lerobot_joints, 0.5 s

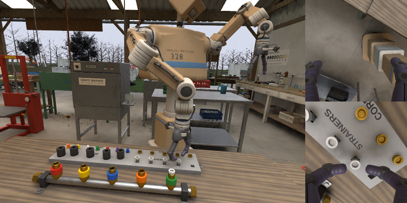R joints 71 18 -115 75 -56 -10 43, 376 -206 891, 0 0 -100, -25 97 0, 31, tips 0 -24 130, 0 24 130. L joints -16 144 19 126 -51 36 -114, 303 361 1260, 0 0 -100, 0 -100 0, 126, tips 0 75 146, 0 -74 147. Torso joints 701. Base. Camera 848 -580 1275, -87 44 -23, 44 90 4
{"right_j1.pos": 71.3, "right_j2.pos": 17.9, "right_j3.pos": -115.2, "right_j4.pos": 74.6, "right_j5.pos": -55.7, "right_j6.pos": -9.8, "right_j7.pos": 43.4, "right_grip.pos": 25, "right_thumb_x.pos": 0.0, "right_thumb_y.pos": -24.2, "right_thumb_z.pos": 130.0, "right_index_x.pos": 0.0, "right_index_y.pos": 23.8, "right_index_z.pos": 130.4, "left_j1.pos": -15.6, "left_j2.pos": 143.6, "left_j3.pos": 19.1, "left_j4.pos": 125.9, "left_j5.pos": -50.9, "left_j6.pos": 35.9, "left_j7.pos": -113.7, "left_grip.pos": 100, "left_thumb_x.pos": 0.0, "left_thumb_y.pos": 74.6, "left_thumb_z.pos": 146.0, "left_index_x.pos": 0.0, "left_index_y.pos": -74.1, "left_index_z.pos": 146.5, "t1.pos": 701.4, "forward.pos": 0.0, "left.pos": 0.0, "turn_left.pos": 0.0}

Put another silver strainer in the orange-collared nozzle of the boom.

{"right_j1.pos": 69.7, "right_j2.pos": 16.8, "right_j3.pos": -115.7, "right_j4.pos": 71.3, "right_j5.pos": -54.1, "right_j6.pos": -9.3, "right_j7.pos": 41.7, "right_grip.pos": 25, "right_thumb_x.pos": 0.0, "right_thumb_y.pos": -24.2, "right_thumb_z.pos": 130.0, "right_index_x.pos": 0.0, "right_index_y.pos": 24.1, "right_index_z.pos": 130.3, "left_j1.pos": -15.6, "left_j2.pos": 143.6, "left_j3.pos": 19.1, "left_j4.pos": 125.9, "left_j5.pos": -50.9, "left_j6.pos": 35.9, "left_j7.pos": -113.6, "left_grip.pos": 100, "left_thumb_x.pos": 0.0, "left_thumb_y.pos": 74.6, "left_thumb_z.pos": 146.0, "left_index_x.pos": 0.0, "left_index_y.pos": -74.1, "left_index_z.pos": 146.5, "t1.pos": 701.3, "forward.pos": 0.0, "left.pos": 0.2, "turn_left.pos": 0.0}
